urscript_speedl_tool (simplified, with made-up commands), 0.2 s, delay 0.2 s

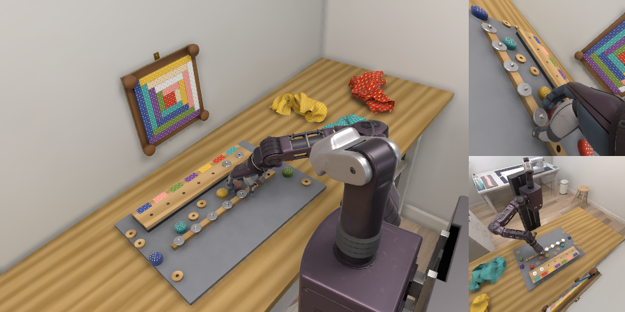R -50 838 857, -2 100 1, -92 -2 40, 42, tips 12 12 105, 20 66 106, 5 66 106, -8 33 55, -17 33 50. Base. Camera 881, -6 63 78, 100 9 0

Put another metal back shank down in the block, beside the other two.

speedl(in_tool([-0.001, 0.002, 0.003, 0.00, 0.00, 0.00]), a=5)
rq_move(128)
set_thumb([0.000, 0.011, 0.000])
set_index([0.000, -0.013, 0.000])
set_middle([0.000, -0.017, 0.000])
set_ring([0.000, 0.000, 0.000])
set_little([0.000, 0.000, 0.000])
set_base([0.000, 0.000, 0.00])
